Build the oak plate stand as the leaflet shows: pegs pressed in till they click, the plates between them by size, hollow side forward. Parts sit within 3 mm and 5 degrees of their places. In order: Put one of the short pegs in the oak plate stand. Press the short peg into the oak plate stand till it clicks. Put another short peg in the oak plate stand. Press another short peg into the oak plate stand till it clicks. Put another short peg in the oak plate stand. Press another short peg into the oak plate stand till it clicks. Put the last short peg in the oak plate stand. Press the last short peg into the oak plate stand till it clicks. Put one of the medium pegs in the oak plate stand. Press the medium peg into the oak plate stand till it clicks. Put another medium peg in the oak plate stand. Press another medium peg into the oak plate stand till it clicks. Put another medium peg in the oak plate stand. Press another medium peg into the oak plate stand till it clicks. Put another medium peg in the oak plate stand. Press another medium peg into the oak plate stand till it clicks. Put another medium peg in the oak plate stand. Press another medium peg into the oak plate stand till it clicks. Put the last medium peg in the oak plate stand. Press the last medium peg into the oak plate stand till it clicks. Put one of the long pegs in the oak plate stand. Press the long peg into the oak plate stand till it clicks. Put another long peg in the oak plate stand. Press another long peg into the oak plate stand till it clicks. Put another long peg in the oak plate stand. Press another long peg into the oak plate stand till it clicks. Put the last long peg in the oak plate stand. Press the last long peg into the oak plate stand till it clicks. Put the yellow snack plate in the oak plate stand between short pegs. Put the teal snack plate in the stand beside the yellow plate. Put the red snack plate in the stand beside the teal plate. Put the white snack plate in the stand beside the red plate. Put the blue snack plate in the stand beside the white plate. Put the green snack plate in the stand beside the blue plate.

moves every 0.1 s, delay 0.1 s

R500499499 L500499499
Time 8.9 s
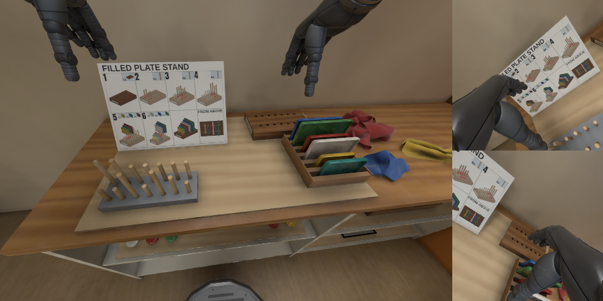C545 R537527338500600500492500600096t515488623i521606624m504606625r487607622l472604602e603515284 L440517327500600500508500400096t515512623i521394624m504394625r487393622l472396602e386506260 E495534

L500500499
R500500499
Re502497499 Le499497499
Re503494497 Le498493497
Re503491496 L500499499e497491496
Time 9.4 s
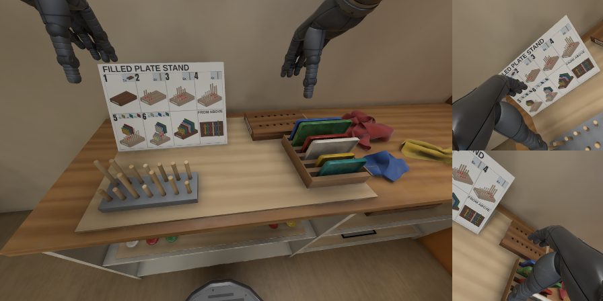C545 R536529339500600500492500600096t515488623i521606624m504606625r487607622l472604602e603516285 L439519328500600500508500400096t515512623i521394624m504394625r487393622l472396602e386507261 E495534

R500501499e503492496 L500501499e497491496
R500501500e503490496 Le497490496
Re504488495 Le496487495
Re504487494 Le496486494
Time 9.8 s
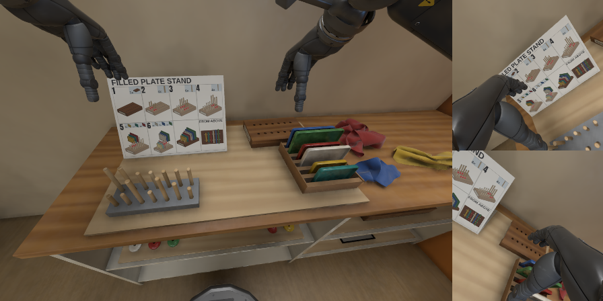C543 R536536344500600500492500600096t515488623i521606624m504606625r487607622l472604602e604519287 L439527332500600500508500400096t515512623i521394624m504394625r487393622l472396602e384511263 E495534

Re504487494 Le496486494
Re504488495 Le496488496
Re504486495 Le496485495
Re504484494 Le496483495
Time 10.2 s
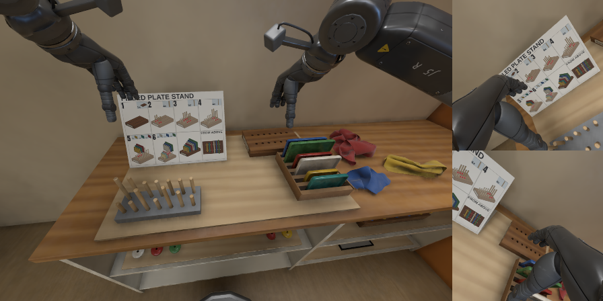C540 R536546349500600500492500600096t515488623i521606624m504606625r487607622l472604602e605524290 L439537338500600500508500400096t515512623i521394624m504394625r487393622l472396602e382515266 E495534

Re504483494 Le496483494
Re503484495 L500500498e497484495
Re503486496 Le497485496
R500499499e503486496 Le497484496
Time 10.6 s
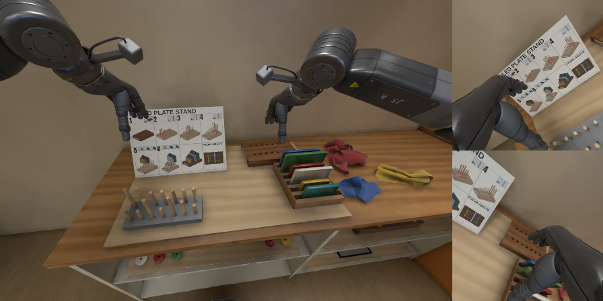C538 R535557353500600500492500600096t515488623i521606624m504606625r487607622l472604602e606528293 L438547342500600500508500400096t515512623i521394624m504394625r487393622l472396602e380519269 E495534

Re503485496 L500499499e497484497
R501499498e503484496 Le498483497
R500498498e502486497 Le498485498
Re502488498 L500498499e498487498
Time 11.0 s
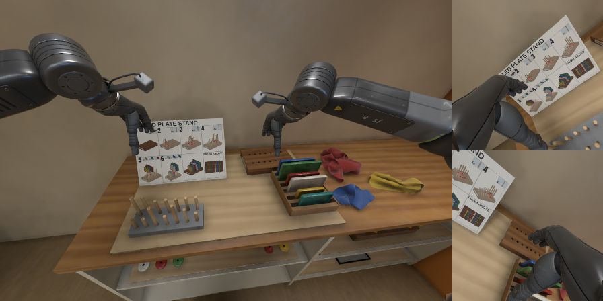C536 R535567357500600500492500600096t515488623i521606624m504606625r487607622l472604602e606532296 L438557346500600500508500400096t515512623i521394624m504394625r487393622l472396602e379523271 E495534

R500498499e501491499 Le499490499
Re501493499 L500498499e499493499
Le499495499
hold
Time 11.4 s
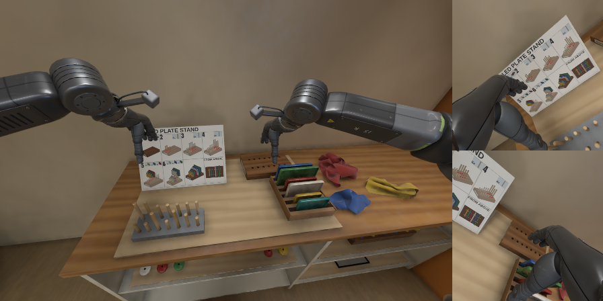C536 R535572358500600500492500600096t515488623i521606624m504606625r487607622l472604602e607535297 L438562347500600500508500400096t515512623i521394624m504394625r487393622l472396602e379525273 E495534

hold
hold
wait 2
B500498499
B501493496
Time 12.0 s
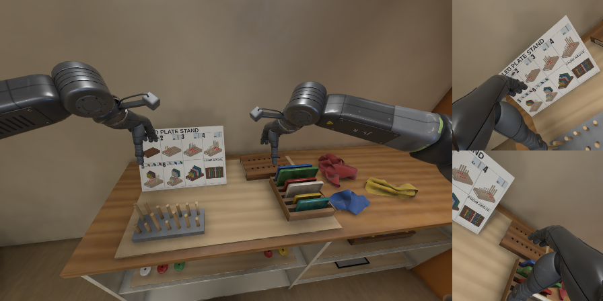C536 R535572358500600500492500600096t515488623i521606624m504606625r487607622l472604602e607535297 L438562347500600500508500400096t515512623i521394624m504394625r487393622l472396602e379525273 E495534

B503485491
B505476486
B507467481
B508460476
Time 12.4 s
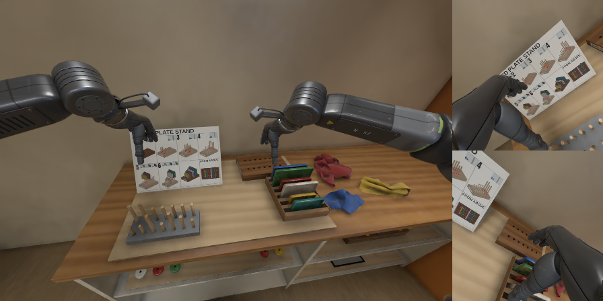C536 R536572359500600500492500600096t515488623i521606624m504606625r487607622l472604602e611535297 L439562347501600500508500400096t515512623i521394624m504394625r487393622l472396602e383525275 E495534

B509453472
B509447469
B510443466
B511438463
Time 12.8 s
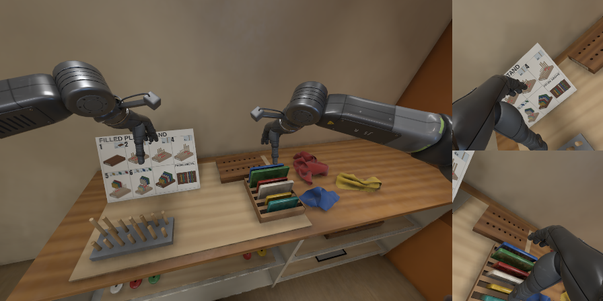C536 R535572358500600500492500600096t515488623i521606624m504606625r487607622l472604602e611535296 L438562347500600500508500400096t515512623i521394624m504394625r487393622l472396602e383525275 E495534

B511435461
B511432460
B512429458
B512431459
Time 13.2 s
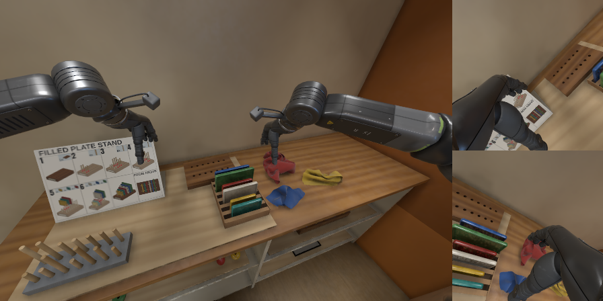C536 R535572358500600500492500600096t515488623i521606624m504606625r487607622l472604602e612535296 L438562347500600500508500400096t515512623i521394624m504394625r487393622l472396602e383525275 E495534

B512430459
B511432460
B511434461
B511440464
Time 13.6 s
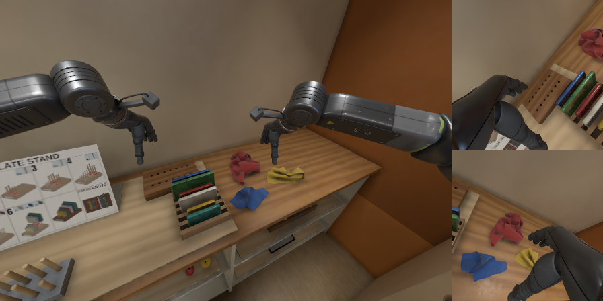C536 R535572358500600500492500600096t515488623i521606624m504606625r487607622l472604602e610534295 L438562347500600500508500400096t515512623i521394624m504394625r487393622l472396602e382525274 E495534

B510444467
B509450471
B508457474
B507463478
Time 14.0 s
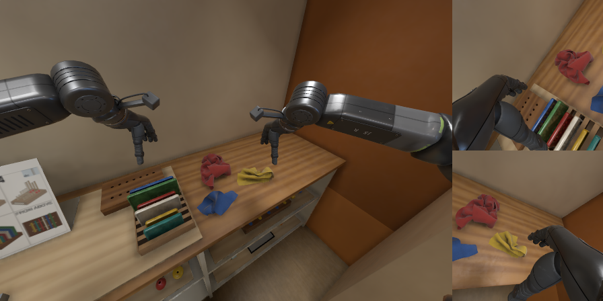C536 R535572358500600500492500600096t515488623i521606624m504606625r487607622l472604602e608534296 L438562347500600500508500400096t515512623i521394624m504394625r487393622l472396602e380525274 E495534

B506471483
B504479488
B503488492
hold
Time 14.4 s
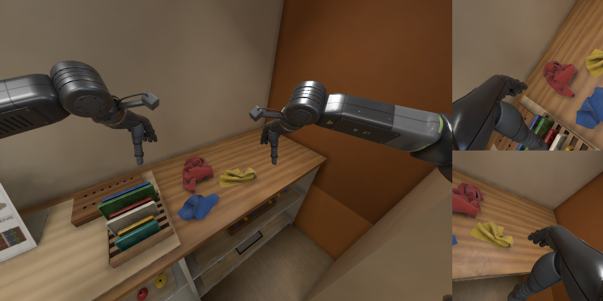C536 R534572358500600500492500600096t515488623i521606624m504606625r487607622l472604602e606534296 L437562347500600500508500400096t515512623i521394624m504394625r487393622l472396602e378525272 E495534

hold
hold
hold
hold
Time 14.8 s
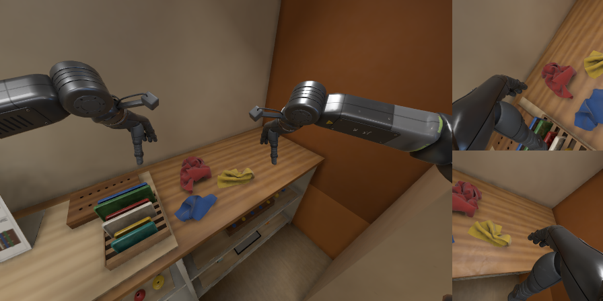C536 R535572358500600500492500600096t515488623i521606624m504606625r487607622l472604602e607534297 L438562347500600500508500400096t515512623i521394624m504394625r487393622l472396602e379525273 E495534

hold
E510500
E534501
E567502
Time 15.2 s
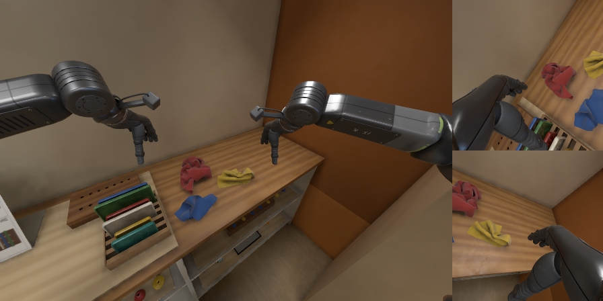C536 R537572358500600500494500600096t515488623i521606624m504606625r487607622l472604602e608535295 L440562348500600500506500400096t515512623i521394624m504394625r487393622l472396602e379525274 E496534

E601503
E629503
E646504
E651504
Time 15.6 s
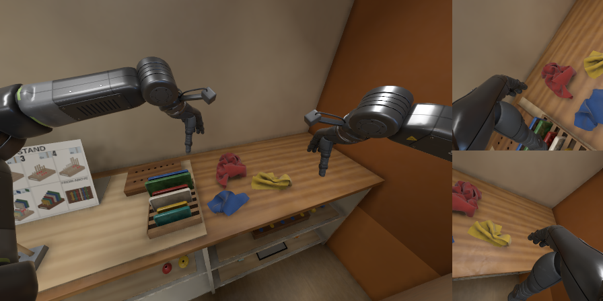C536 R584572332500600500533500594096t515488623i521606624m504606625r487607622l472604602e625534246 L491562361500600500466500406096t515512623i521394624m504394625r487393622l472396602e407525317 E519535

E642504
E621503
E589502
hold
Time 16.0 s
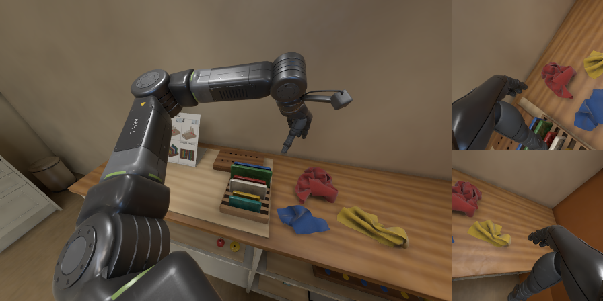C537 R626572269500600500579500561096t515488623i521606624m504606625r487607622l472604602e613534175 L564562344500600500421500439096t515512623i521394624m504394625r487393622l472396602e469524353 E552536

hold
hold
hold
hold
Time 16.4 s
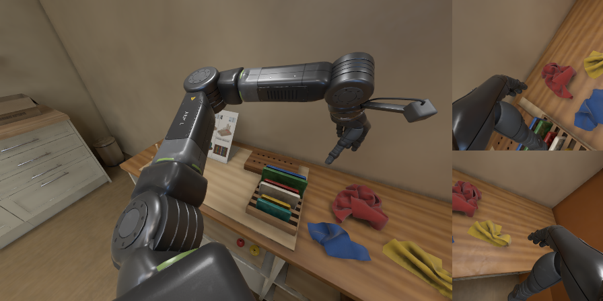C537 R630572252500600500586500550096t515488623i521606624m504606625r487607622l472604602e605534161 L578562335500600500414500450096t515512623i521394624m504394625r487393622l472396602e485524356 E560536

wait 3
Li499500500m500510500r500504501
Li497500500m500534493r500524499l501512505
Li495500500m501555471r501558481l504543504
Li495500500m502548457r502559455l507562480
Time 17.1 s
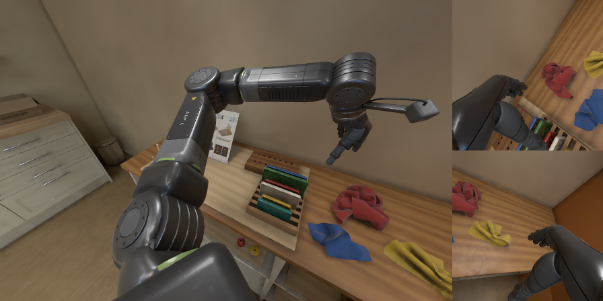C537 R630572252500600500586500550096t515488623i521606624m504606625r487607622l472604602e605534160 L578562335500600500414500450091t515512623i519394624m504418622r487410622l473404606e485524356 E560536

Lm502526462r503537450l506549456
Lr501511468l503521458
Lm500502493r501501489
Lm500500495l500499492
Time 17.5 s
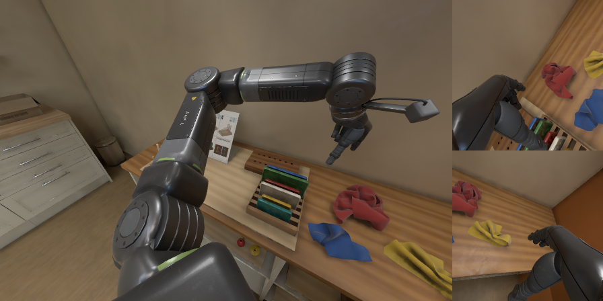C537 R630572252500600500586500550096t515488623i521606624m504606625r487607622l472604602e605534160 L578562335500600500414500450072t515512623i515395624m506456579r490461571l479462565e485524356 E560536

Lm500500496r500500498l500499497
Lr500499496l500500497
hold
Lr500500498
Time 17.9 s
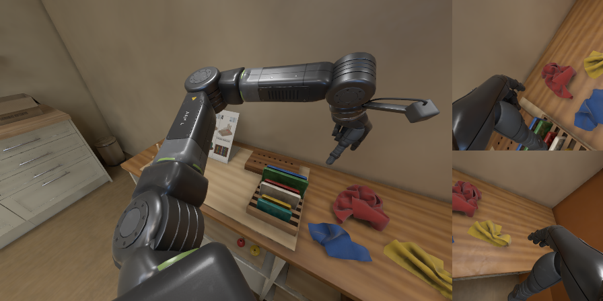C537 R630572252500600500586500550096t515488623i521606624m504606625r487607622l472604602e605534160 L578562335500600500414500450072t515512623i515395624m506456575r490460566l478461560e485524356 E560536

Lr500500499
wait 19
L490501503t500498501i500506502
L480503507t500493502i500513502
L465507513t500488501i500516501
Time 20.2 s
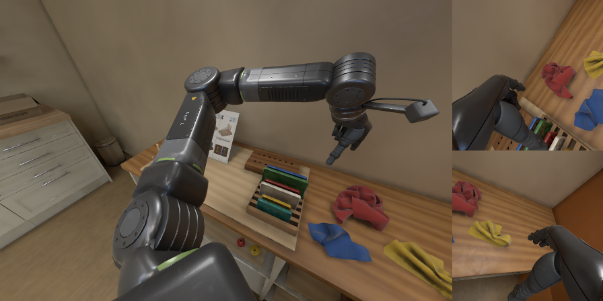C537 R630572252500600500586500550096t515488623i521606624m504606625r487607622l472604602e605534161 L576562335500600500414500450069t515511623i515398625m506456574r490460566l478461559e481526357 E560536

L454511517500500499500t500487501i500512500
L446514521i500509500
L445514522i500511500
L445514521501500500500t500496498i500511500
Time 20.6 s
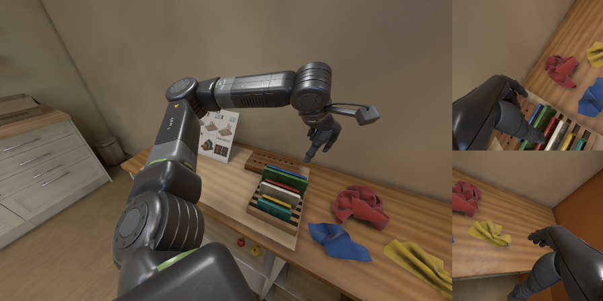C537 R630572252500600500586500550096t515488623i521606624m504606625r487607622l472604602e605534160 L559567342501600500414501450046t515497626i515415626m506456574r490460566l478461559e462535359 E560536

L445515521t500492499i500511499
L444515521t500490500i500512500
L446514521500500500500t500489500i500512500
L446514520t500489500i500504500
